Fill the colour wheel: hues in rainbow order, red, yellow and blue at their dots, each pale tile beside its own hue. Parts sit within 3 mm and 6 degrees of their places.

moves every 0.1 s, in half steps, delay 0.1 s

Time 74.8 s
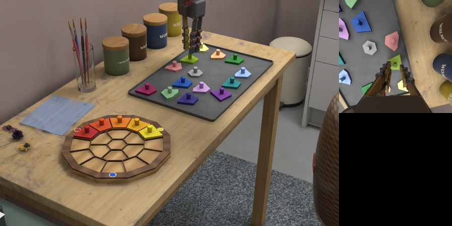C532 R517700683500600500430500572027e577581610

hold
hold
R500506498
R500516496
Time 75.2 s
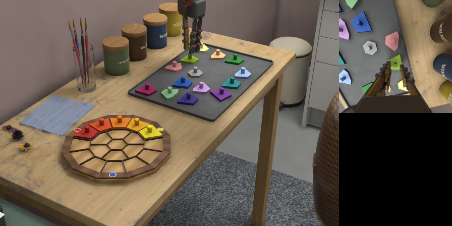C532 R518700683500600500430500572027e578581610

R500526496
R500524496
R502520496
R502510496
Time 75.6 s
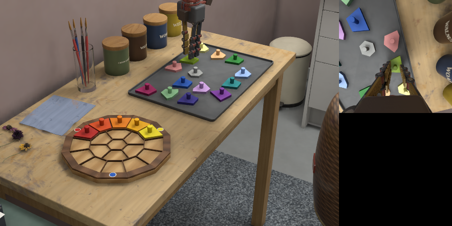C532 R517705682500600500430500572027e577584611

R502502498
hold
R502496498500500500473
hold
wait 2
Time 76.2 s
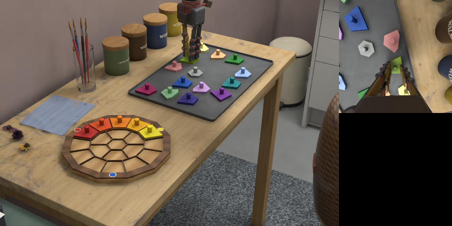C532 R517706682500600500430500572027e576585611

hold
hold
hold
hold
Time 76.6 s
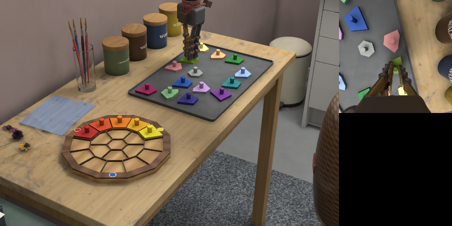C532 R517706682500600500430500572013e576585611

hold
hold
hold
hold
R502488498
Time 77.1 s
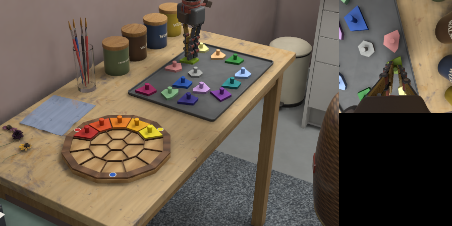C532 R517706682500600500430500572012e576585611

R502478496
R502456494500502500500
R500440488500504500500
R495428472500514500500
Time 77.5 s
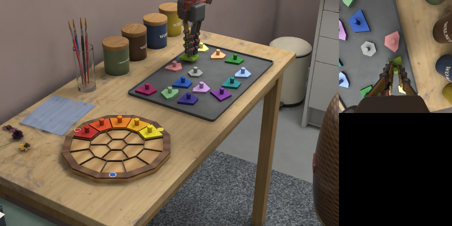C532 R517701682500600500431500572012e577583610

R493432452500524500500
R488446426500536500500
R483464406498548500500
R477482383498560500500
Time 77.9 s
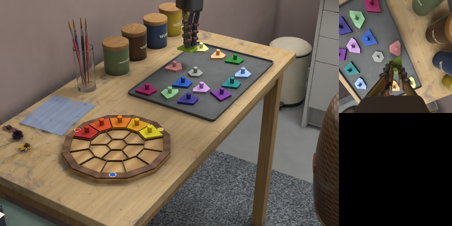C532 R515690672500600501446499584012e578571603

R474494369498570500500
R472496357498576500500
R472496353498578500500
R472496351498580502500
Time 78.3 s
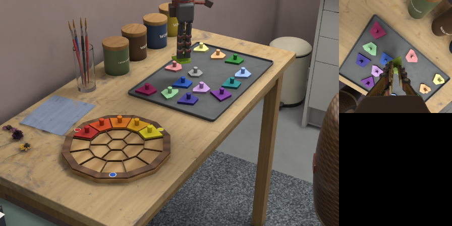C532 R509689645500600501492499600012e577561590

R472498351498580502500
R472498351496580502500
R470496353496578500500
R470496353496578500500
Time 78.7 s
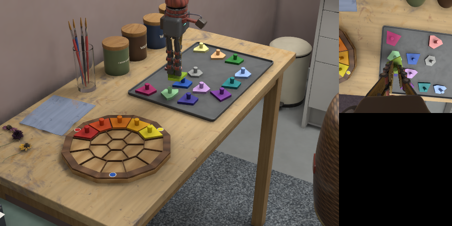C532 R504689616500600501545499589012e575554574

R470496351498580502500
R472498349498580502500
R472498351496580502500
R470496355496578500500
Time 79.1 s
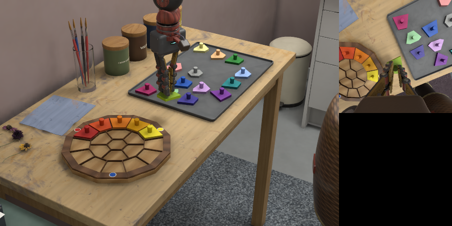C532 R498689586500600502585499553012e573550560

R472498361496576500500
R474498375498568500500
R481498395498558502500
R486496420498544502500
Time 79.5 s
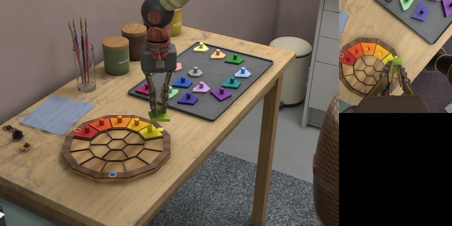C532 R492689559501600501600499506012e571550547

R490496442496532502500
R493502468496520500500
R498510484498510500500
R500518496
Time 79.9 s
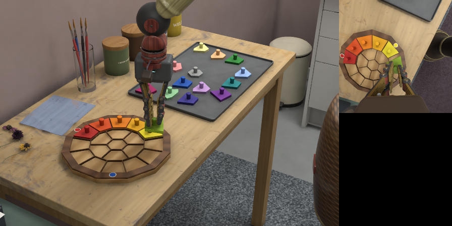C532 R490689549500600500599500485012e569550541

R502520500
R502518502
R502516502
R502510502
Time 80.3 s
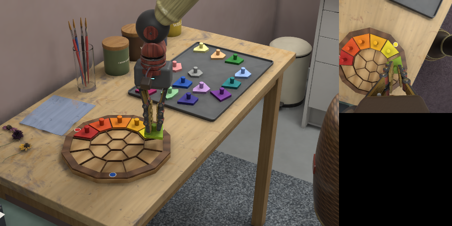C532 R489694548500600500599500485012e567552541

hold
hold
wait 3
R502496504
hold
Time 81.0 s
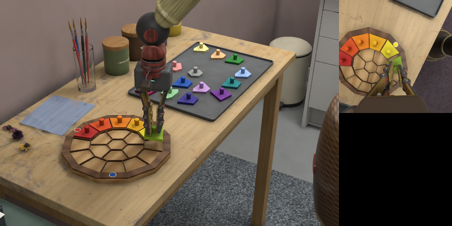C532 R490695548500600500599500485012e566553541

hold
hold
R504508502500502500500
R502518504
R502528504
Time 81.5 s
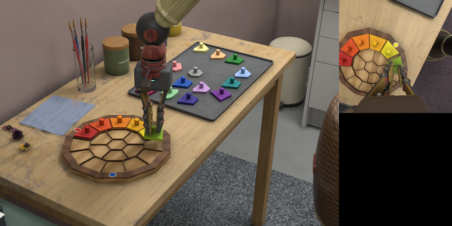C532 R490696549500600500599500484012e566554541

R500528502
R502524502
R504520502
R502512502
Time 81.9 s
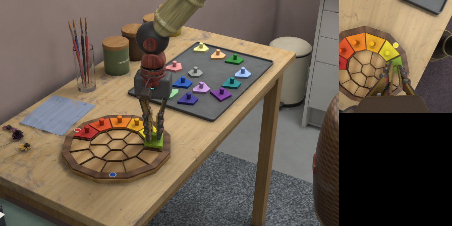C532 R489702549501600500599499484012e563557541

R504508502
hold
hold
R504500500500500500515
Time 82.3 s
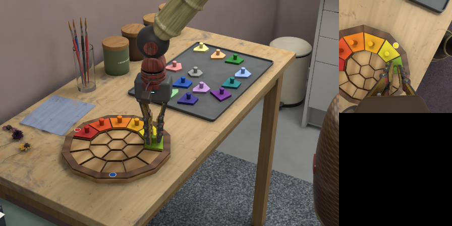C532 R489704549500600500599500484012e562558542

hold
hold
hold
hold
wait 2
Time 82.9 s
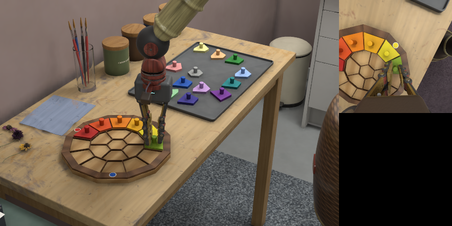C532 R489704549500600500599500484021e562558542

hold
R502496502
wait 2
R502492502
R504484502
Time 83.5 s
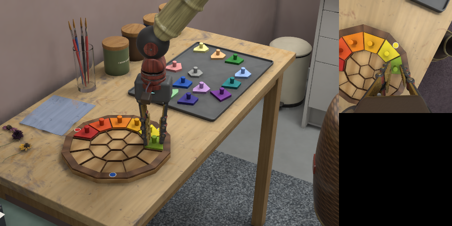C532 R489704549500600500599500484027e562558542

R504470506
R508458510
R513452524500502502500
R523456539500504500500
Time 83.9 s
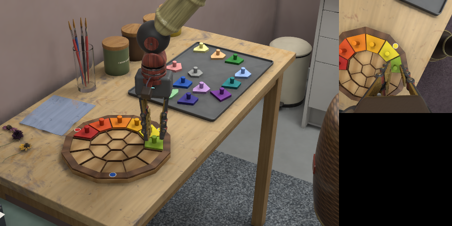C532 R490700550500600500599500484027e565556542

R534468563500508500500
R544484583500508500500
R553494605500510500500
R563496618500512498500
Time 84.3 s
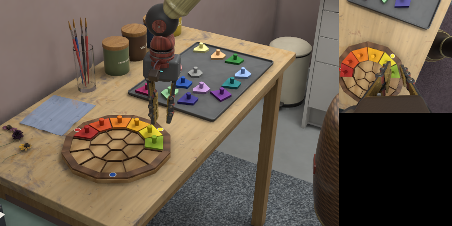C532 R496693561500600500598501480027e571550547

R568496628500514498500
R572498632500512500500
R570496634502512500500
R570496632502512500500
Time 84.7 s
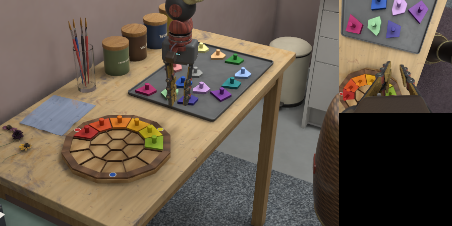C532 R508693585500600499596500472027e577548559

R570496632502514498500
R570498632502514498500
R570498632504514498500
R570498632504512500500
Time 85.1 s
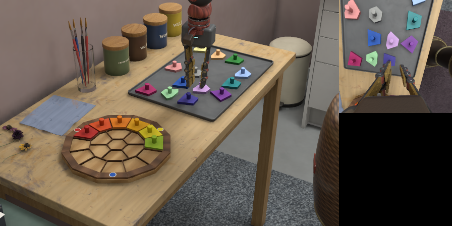C532 R522693612500600499593500463027e584548572

R570496632502512500500
R570496632502514500500
R570496630502514498500
R570496628504512498500
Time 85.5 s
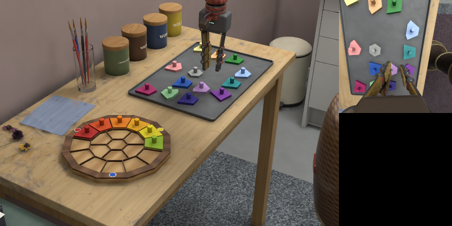C532 R536693638499600499589500455027e590551585

R568496626502512498500
R566496622502512500500
R559496610502512500500
R551496595504510500500
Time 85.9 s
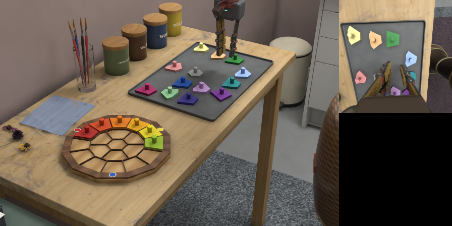C532 R549693664500600499585499447027e596556598

R538496571
R527496551502504498500
R517500530502504498500
R510510514
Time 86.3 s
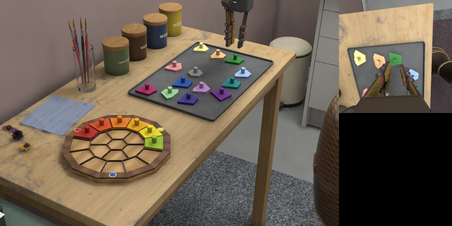C532 R557693680500600499582500443027e599561606

R504516502
R502520498
R500520498
R500516498
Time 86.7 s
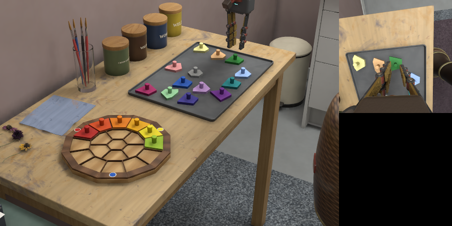C532 R558697682500600500581500442027e599563608

R500508498
hold
R502496496
hold
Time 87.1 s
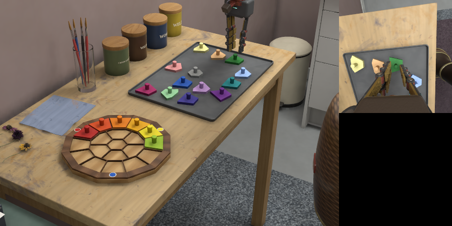C532 R558699682500600500581500442027e599565609

hold
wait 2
R500496496
hold
hold
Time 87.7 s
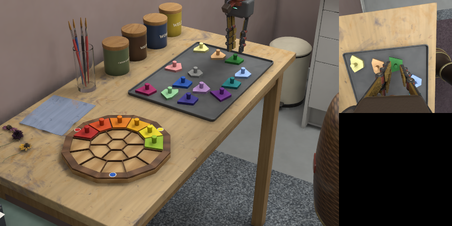C532 R558699682500600500581500442027e599565609

hold
R502506496
R502518494
R502526492
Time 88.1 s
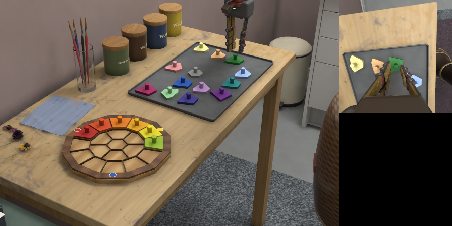C532 R558701681500600500581500442027e598565609

R500524494
R500518496
R502510498
R502502498
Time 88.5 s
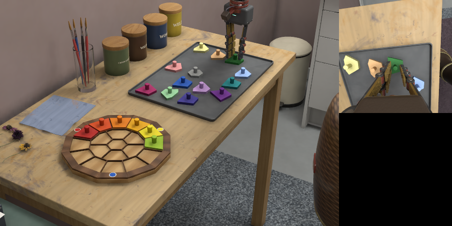C532 R558706681501600500581499442027e597568610

hold
hold
R502496498500500500473
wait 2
Re494498508
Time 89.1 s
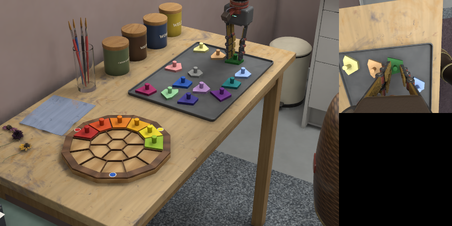C532 R558706681501600500581500442027e597568610

hold
hold
hold
hold
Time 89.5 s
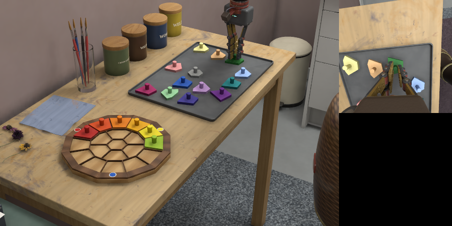C532 R558706681500600500581500442012e597568611

hold
hold
R502490498
R502478496
R500458494500498502500
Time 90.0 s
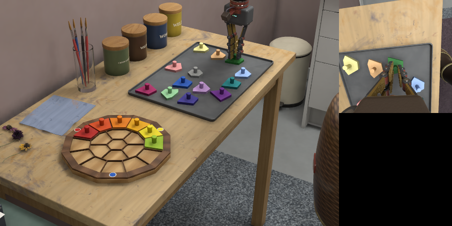C532 R558706681501600500581500442012e597568611

R496440488500494502500
R489430474500486500500
R483430458500474498500
R470446437500460498500
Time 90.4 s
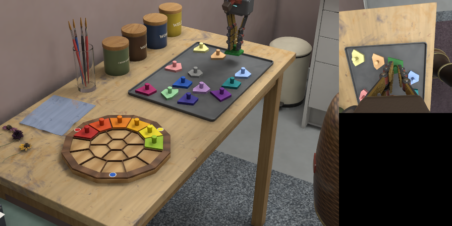C532 R556695678500600500585500447012e599561606

R460464419500448500500
R451484397500436500500
R445492384500426500500
R440498372498418498500
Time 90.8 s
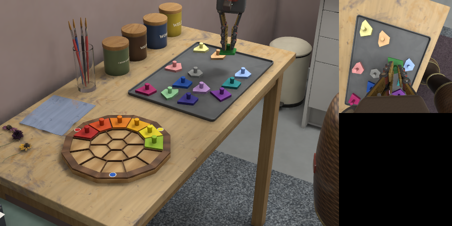C532 R548689661500600501599500483012e597553596

R436496368498416500500
R436496368498416500500
R436496368498416500500
R436496368498416500500
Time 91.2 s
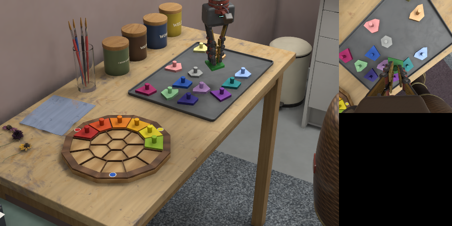C532 R535689635500600501592499540012e592548583

R436498368498414500500
R436498368500414500500
R436498368500414500500
R436496368498416500500
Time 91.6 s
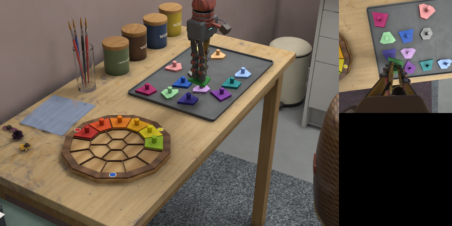C532 R522689609501600501553499584012e586545570

R436498368498416500500
R434496368498416502500
R434498368498416502500
R434496370498416500500
